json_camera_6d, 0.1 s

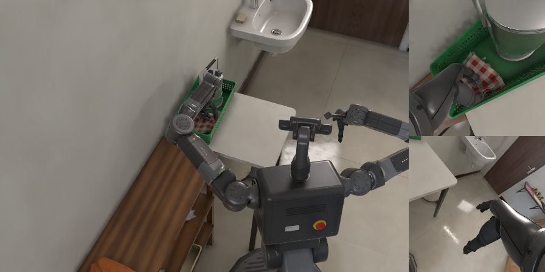R 564 -29 2027, 0 66 75, 5 -75 66, 96, tips 15 -12 123, 24 106 124, 7 106 126, -10 40 66, -21 39 60. L 34 -88 2190, 43 70 57, 84 -8 -54, 20, tips 15 -29 125, 24 -64 126, 6 -64 126, -10 -41 66, -21 -39 59. Base. Camera 1656, -1 -66 -75
{"right": {"position": [0.564, -0.029, 2.027], "rotation": [-0.999, -0.032, 0.034, 0.046, -0.753, 0.657], "gripper": 0.096, "thumb": [0.015, -0.012, 0.123], "index": [0.024, 0.106, 0.124], "middle": [0.007, 0.106, 0.126], "ring": [-0.010, 0.040, 0.066], "little": [-0.021, 0.039, 0.060]}, "left": {"position": [0.034, -0.088, 2.190], "rotation": [0.334, -0.707, 0.623, 0.838, -0.079, -0.540], "gripper": 0.020, "thumb": [0.015, -0.029, 0.125], "index": [0.024, -0.064, 0.126], "middle": [0.006, -0.064, 0.126], "ring": [-0.010, -0.041, 0.066], "little": [-0.021, -0.039, 0.059]}, "base": [0.000, 0.000, 0.000]}

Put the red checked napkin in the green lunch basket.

{"right": {"position": [0.564, -0.029, 2.027], "rotation": [-0.999, -0.032, 0.033, 0.046, -0.753, 0.657], "gripper": 0.096, "thumb": [0.015, -0.012, 0.123], "index": [0.024, 0.106, 0.125], "middle": [0.006, 0.106, 0.126], "ring": [-0.010, 0.040, 0.065], "little": [-0.021, 0.039, 0.060]}, "left": {"position": [0.034, -0.086, 2.192], "rotation": [0.333, -0.708, 0.623, 0.831, -0.092, -0.549], "gripper": 0.019, "thumb": [0.015, -0.030, 0.125], "index": [0.024, -0.064, 0.126], "middle": [0.006, -0.064, 0.126], "ring": [-0.010, -0.041, 0.066], "little": [-0.021, -0.039, 0.059]}, "base": [0.000, 0.000, 0.000]}
